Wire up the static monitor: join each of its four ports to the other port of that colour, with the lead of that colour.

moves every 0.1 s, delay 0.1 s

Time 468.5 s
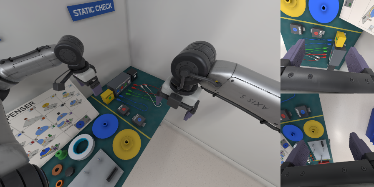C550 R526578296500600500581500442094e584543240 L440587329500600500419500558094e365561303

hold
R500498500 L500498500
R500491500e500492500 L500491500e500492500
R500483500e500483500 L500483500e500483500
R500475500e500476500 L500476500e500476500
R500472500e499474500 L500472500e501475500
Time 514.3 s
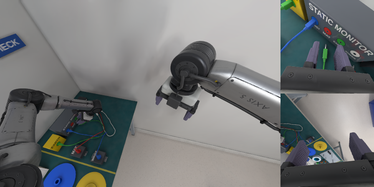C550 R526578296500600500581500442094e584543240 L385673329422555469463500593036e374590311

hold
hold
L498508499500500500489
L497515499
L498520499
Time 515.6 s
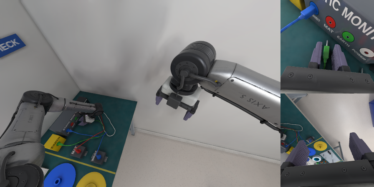C550 R526578296500600500581500442094e584543240 L384684329422554468462500592025e378595312

hold
hold
hold
hold
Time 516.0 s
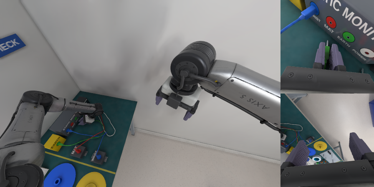C550 R526578296500600500581500442094e584543240 L384684329422554468462500592012e378595312

hold
hold
L500496501
L500492501500502500500
L500485501500505500500
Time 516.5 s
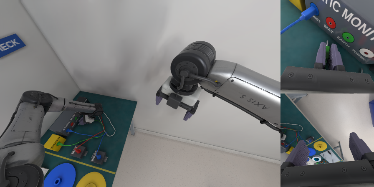C550 R526578296500600500581500442094e584543240 L384683329422554468462500593011e378595312

L501480501500509500500
L502480502500515500500
L503484504500521500500
L503491504500525500500
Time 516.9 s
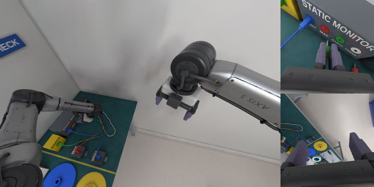C550 R526578296500600500581500442094e584543240 L384675330418554482478500597011e374591310

L504497505500526500500
L503500504500524501500
L502501504500520501500
L500500503500514500500
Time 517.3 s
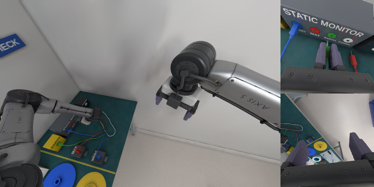C550 R526578296500600500581500442094e584543240 L385674332416554510512500599011e372589309

L498500502500508500500
hold
hold
hold
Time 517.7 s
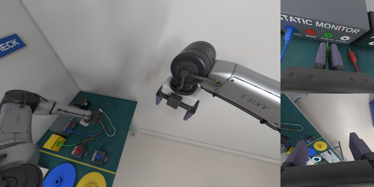C550 R526578296500600500581500442094e584543240 L385674332418554519522500597011e370588308

L495500502
L490500503
L490500502
L493500501
L496500501
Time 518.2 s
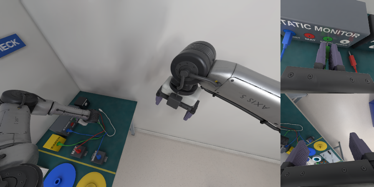C550 R525578296500600500581500442094e584543240 L382674333418554519522500598011e369588307

L496500501
L497500501
hold
hold
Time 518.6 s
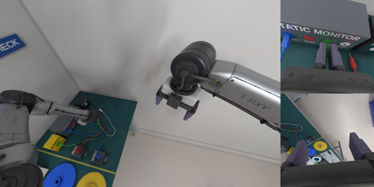C550 R526578296500600500581500442094e584543240 L381674333418554519522500597011e368587306

hold
hold
L499500500
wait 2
L494500501
L490500502
L487499503
L484499503
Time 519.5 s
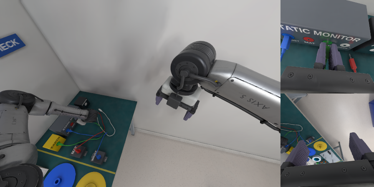C550 R526578296500600500581500442094e584543240 L380674334418554519522500597011e367587306

L484498503
L481498504
L480498505
L481498504
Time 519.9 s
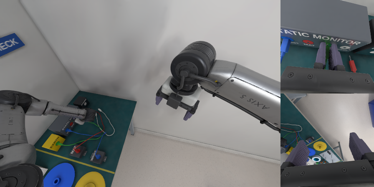C550 R526578296500600500581500442094e583543240 L377674334419556519522500597011e365585304

L488498503
L493499501
L497500500
L501500499
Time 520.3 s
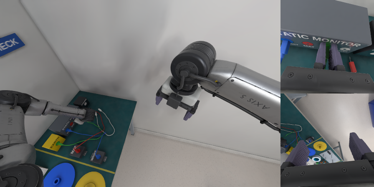C550 R526578296500600500581500442094e583543240 L377674334419556519522500597011e365585304

L501500499
hold
hold
L501500499500500500513
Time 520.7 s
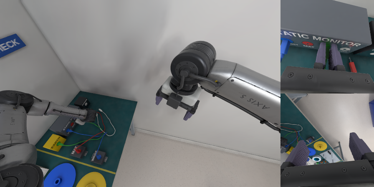C550 R526578296500600500581500442094e584543240 L378674334418554519522499597011e367586305

hold
hold
hold
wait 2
L501498500
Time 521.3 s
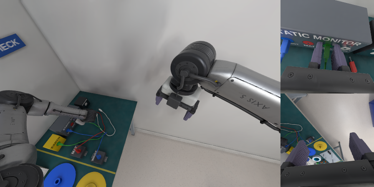C550 R526578296500600500581500442094e584543240 L378674334418554519522500597024e367586305

L502495500
L505491502500498500500
L509488506500496500500
L513491515500491500512e510499510
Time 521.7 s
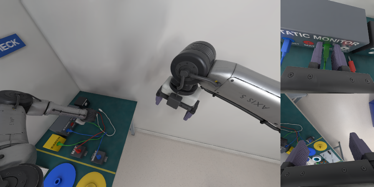C550 R526578296500600500581500442094e584543240 L379672334418554518522500598024e367586305

L515498526500485500500
L517504535500481500500
L518508538500479500500
L515509533500482500500
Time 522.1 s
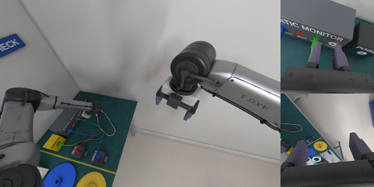C550 R526578296500600500581500442094e584543240 L384671343416554503503500600033e374588311

L511507524500487499500
L506504513500492499500
hold
L500500501
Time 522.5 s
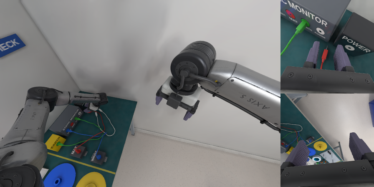C550 R526578296500600500581500442094e584543240 L389673354418555485483500598036e385594317

hold
hold
L499507500500507499489
L498514500500513499500
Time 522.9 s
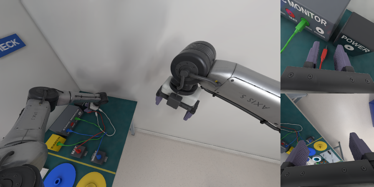C550 R526578296500600500581500442094e584543240 L389673354418555486483500598036e385594317

L498520499500515499500
L499520499500512498500
L499517500500507498500
L499511500
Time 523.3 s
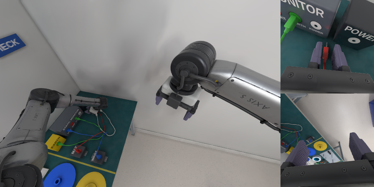C550 R526578296500600500581500442094e584543240 L389681354418557501501500600025e384595316

L500506500
hold
hold
L500500500500500500475
hold
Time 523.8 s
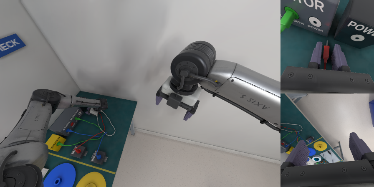C550 R526578296500600500581500442094e584543240 L389683354418557502502500600025e385597316

hold
hold
hold
hold
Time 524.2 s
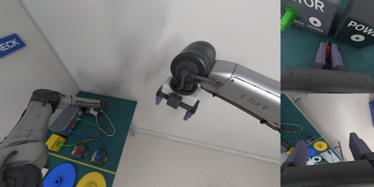C550 R526578296500600500581500442094e584543240 L389683354418557502502500600011e385597316

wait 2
L500495500
L500490498500501501500
L499480493501502502500
L498471486501502502500
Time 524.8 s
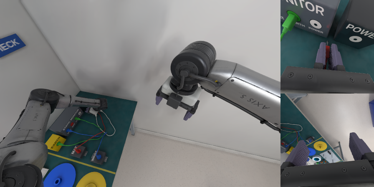C550 R526578296500600500581500442094e584543240 L389681353418557502503500600011e384596316

L497465479500503503500
L496465473500504504500
L495474465500506505500
L494484458500507506500
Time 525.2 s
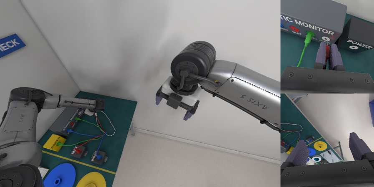C550 R526578296500600500581500442094e584543240 L388667344416553508508499600011e375589312

L493497454500507507500e488495491
L494507455501506506500
L494517464501505505500
L495524475500504503500
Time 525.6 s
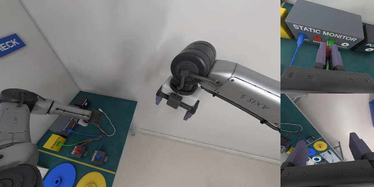C550 R526578296500600500581500442094e584543240 L385666327413546517518499598011e369586307

L495521486
L496513494500501501500
hold
hold
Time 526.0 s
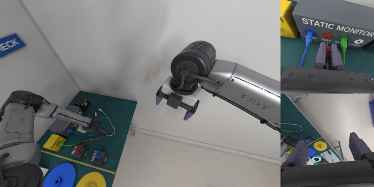C550 R526578296500600500581500442094e584543240 L383674321412543519521500598011e371591308

L500500500
hold
L499500500
L495500501
L490501502
L489501502
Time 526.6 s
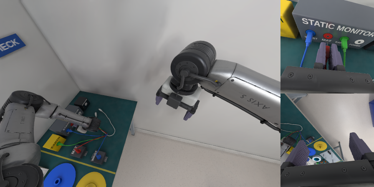C550 R526578296500600500581500442094e584543240 L382674321412543519521500598011e371591308

L493500501
L496500501
L496500501
hold
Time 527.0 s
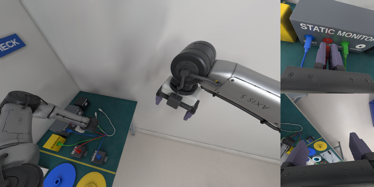C550 R526578296500600500581500442094e584543240 L379674322412543519521500598011e370590307

hold
hold
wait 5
L496501500
L492500501
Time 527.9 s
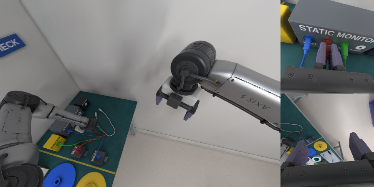C550 R526578296500600500581500442094e584543240 L378674322412543519521500598011e369589307

L488500502
L487499502
L486498503
L482498504
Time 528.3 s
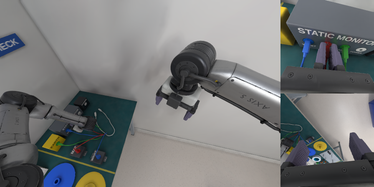C550 R526578296500600500581500442094e583543240 L376674323412544519522500598011e367588306

L481497504
hold
L488497502
L493498501
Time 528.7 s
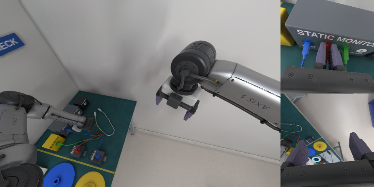C550 R526578296500600500581500442094e583543240 L375674323413546519522500598011e366587305

L498499500
L501499499
L501499499
hold
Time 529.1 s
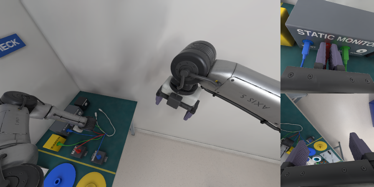C550 R526578296500600500581500442094e584543240 L376674323412544520522500598011e368589305

hold
L496498500
L492497501
L487496502
L483495503
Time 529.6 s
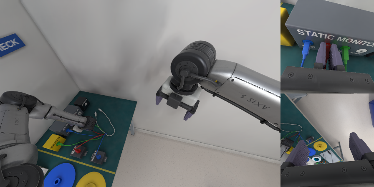C550 R526578296500600500581500442094e583543240 L375674323413545520522500598011e367588305

L482495504
hold
L487496503
L493497501
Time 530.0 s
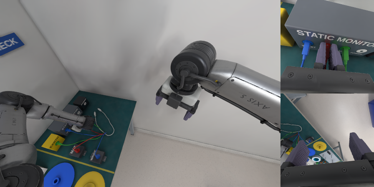C550 R526578296500600500581499442094e583543240 L375674323413546519522500598011e365587305

L498497500
L501498499
L502498499
hold
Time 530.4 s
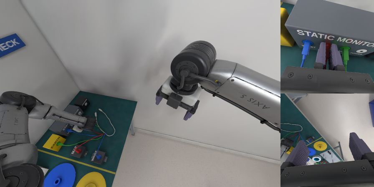C550 R526578296500600500581500442094e584543240 L376674323413545520522500598011e367588305

hold
L502498499500499501510
L502498499500500501509
hold
hold
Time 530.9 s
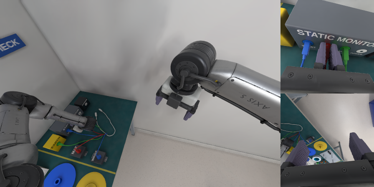C550 R526578296500600500581500442094e584543240 L376674323412544520522500598012e368589305

hold
hold
L499500500500500498500
L500500500499500495500
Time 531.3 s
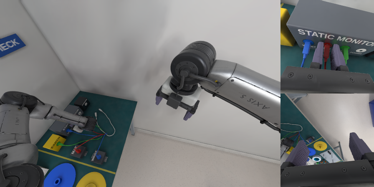C550 R526578296500600500581500442094e584543240 L376674323412544520522500598020e368589305

L499499501498500492500
L499499501498501491500
L499499501499501493500
hold
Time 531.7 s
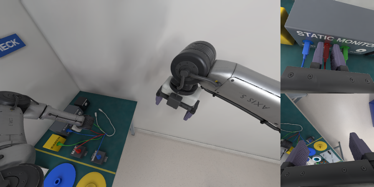C550 R526578296500600500581500442094e584543240 L376674323418553519522499597020e365586303

hold
hold
L500500500500500500480
hold
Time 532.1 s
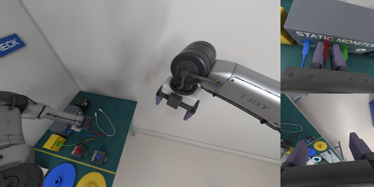C550 R526578296500600500581500442094e584543240 L376674323418554519523499597020e364585302

hold
hold
hold
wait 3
L496499501
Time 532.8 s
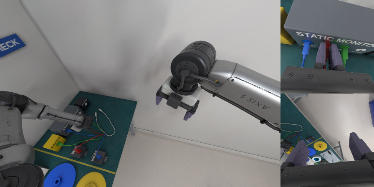C550 R526578296500600500581500442094e584543240 L376674323418554519523499597011e364585302

L491499502
L487498503
L485498503500500501500
L484497504
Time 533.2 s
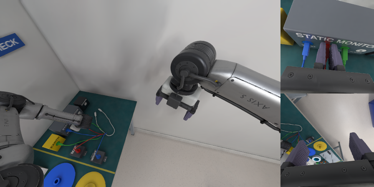C550 R526578296500600500581500442094e583543240 L375674323419556519523500597011e362584301

hold
L489498503
L495499502
L500500500
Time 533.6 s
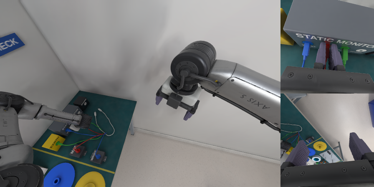C550 R526578296500600500581500442094e583543240 L375674323420556519523500597011e362583301

L503500499
L503500499
L503500499
hold
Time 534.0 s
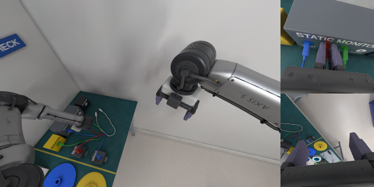C550 R526578296500600500581500442094e584543240 L376674323418554520523500597011e364585302

hold
L504500499500500500513
hold
hold
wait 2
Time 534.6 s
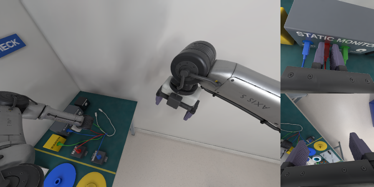C550 R526578296500600500581500442094e584543240 L376674323418554520523500597021e364585302

hold
L500498500
L503494499
L507487501500502500512
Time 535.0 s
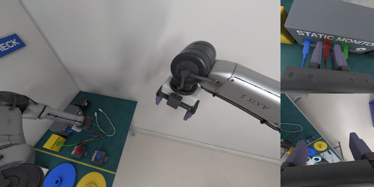C550 R526578296500600500581500442094e584543240 L376673323418554519523500597024e364585302

L512480505500506500500
L518479512500513500500
L522484519500520500500
L525492525500526500500
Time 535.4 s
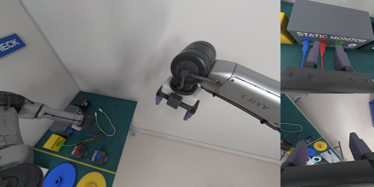C550 R526578296500600500581500442094e584543240 L381667325420554527532500595036e362583301

L527500528500530500500
L529505529500531500500
L529507528500531500500e504501505
L529509528500531500500
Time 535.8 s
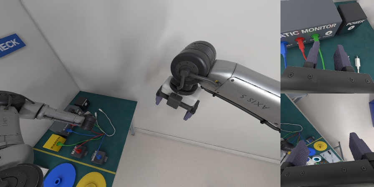C550 R526578296500600500581500442094e584543240 L390665334434555552561500579036e363583302

L529513527500530500500
L524517521500525500500
L517516515500518500500
L510512509500511500500
